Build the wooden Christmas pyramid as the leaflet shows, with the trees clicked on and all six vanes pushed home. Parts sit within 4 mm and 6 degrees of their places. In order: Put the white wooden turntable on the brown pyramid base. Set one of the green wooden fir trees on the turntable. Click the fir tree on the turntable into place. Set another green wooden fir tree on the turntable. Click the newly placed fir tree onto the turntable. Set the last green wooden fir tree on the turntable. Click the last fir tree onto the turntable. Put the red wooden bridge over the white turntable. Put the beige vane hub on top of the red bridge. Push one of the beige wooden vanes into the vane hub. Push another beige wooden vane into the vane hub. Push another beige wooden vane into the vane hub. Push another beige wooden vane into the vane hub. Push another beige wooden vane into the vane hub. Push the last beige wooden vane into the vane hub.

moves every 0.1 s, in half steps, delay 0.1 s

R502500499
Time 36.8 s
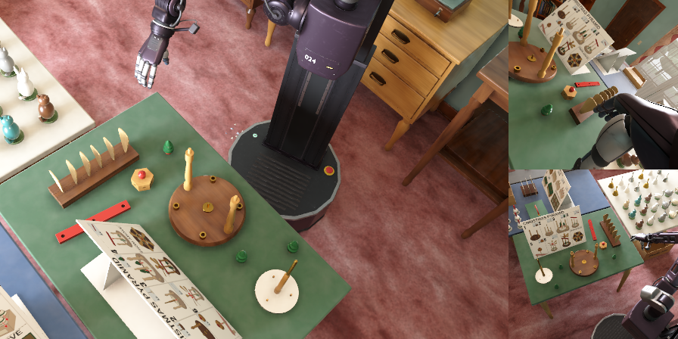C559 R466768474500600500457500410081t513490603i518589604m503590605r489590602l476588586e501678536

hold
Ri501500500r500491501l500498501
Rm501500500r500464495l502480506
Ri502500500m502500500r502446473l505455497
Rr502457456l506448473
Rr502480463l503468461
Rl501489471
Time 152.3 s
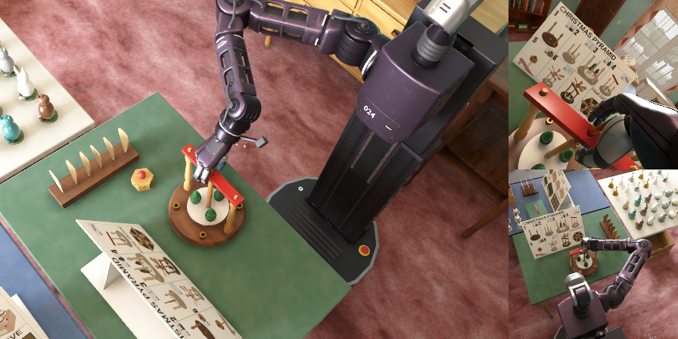C559 R507766396501600498428499431041t513512604i519566606m505566605r492534552l482533547e514707479

Rl501499502
hold
Rr500500502
Rl500501501
hold
R497488503501502499500t500499500e500488503
R489468512506504497500
R469458531513510495500t500497500i500503500m500503500
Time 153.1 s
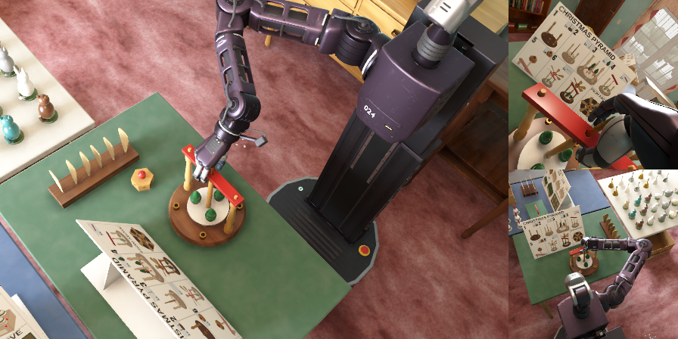C559 R506765396502600499427500431040t513513604i519566606m505566605r492534555l482533550e514707479

R443466553521516492500t500497500
R423476568525520491500t500495500i500505500m500505500
R415486571525520491500
R415496560520514494500t500495500i500505500m500505500
R413506547510506498500t500496500e503500508
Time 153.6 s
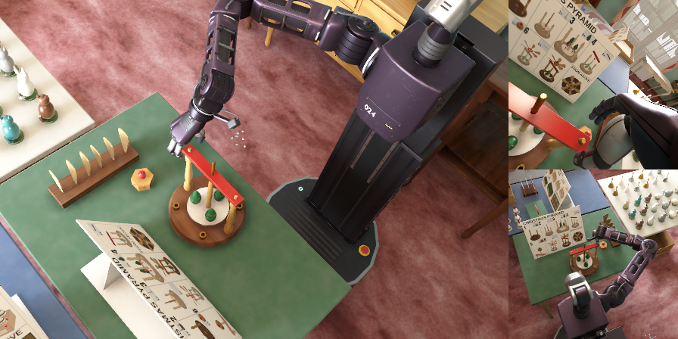C559 R490758411510598515419517444051t512508604i519571606m506571605r492534555l482533550e515702484

R415516530499496504500t500495500i500505500m500505500e503502508
R417526516488486508500
R421544506482480511500t500495500i500504500m500505500
R426564500478478512500m500503500
R440584497479480511500t500497500i500503500m500503500
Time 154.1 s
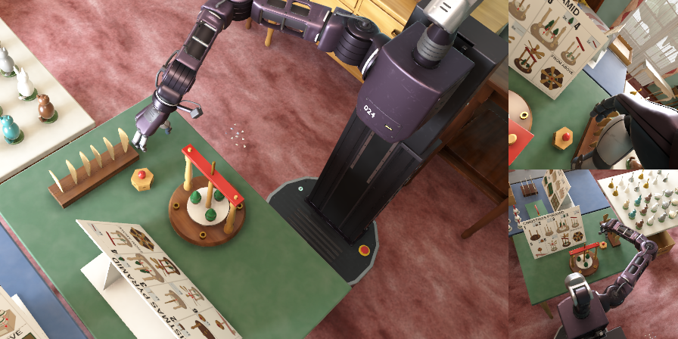C559 R468765417505599510424511436064t512501605i520577606m506578605r492534555l482533550e516704485

R455600496483486509500
R474612498489492506500
R491618498
R501612499497498503500e496550458
R506604497e501550460
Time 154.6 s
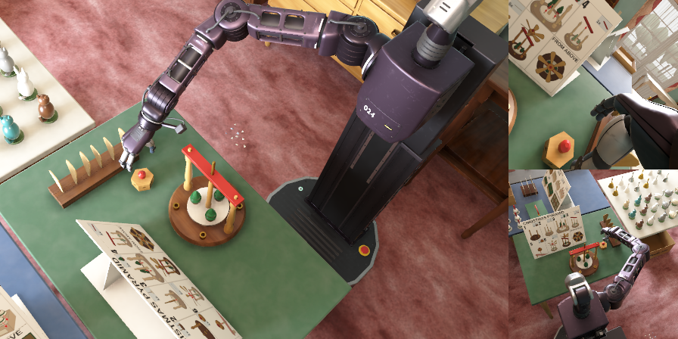C559 R459792416501600500429501429068t512499604i520580606m506580605r492534555l482533550e515716479

R506574497e503542470
R506538500
hold
hold
hold
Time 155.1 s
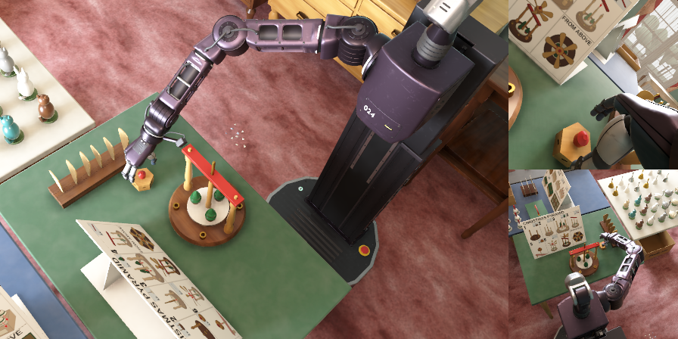C559 R459804416500600500430500429068t512499604i520580606m506580605r492534555l482533550e515724473

hold
R503516497
R503534497
R503548500
R503548500
R503540500
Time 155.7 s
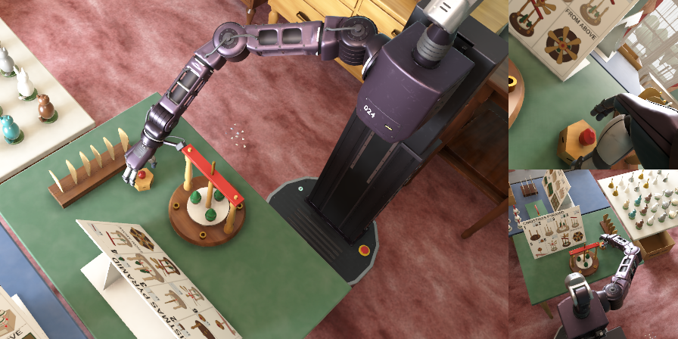C559 R459810416500600500430500429068t512499604i520580606m506580605r492534555l482533550e516728470

R503528500
R503514500
R503504500
hold
Rt500505500i500497500m500495500
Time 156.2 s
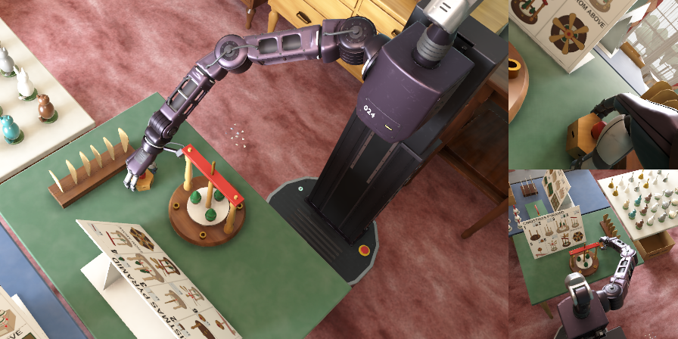C559 R459817416500600500430500429068t512499604i520580606m506580605r492534555l482533550e517734467

hold
Rt500505500i500497500m500495500
Rt500505500i500497500m500495500
Rt500505500i500497500m500495500
Rt500505500i500497500m500495500
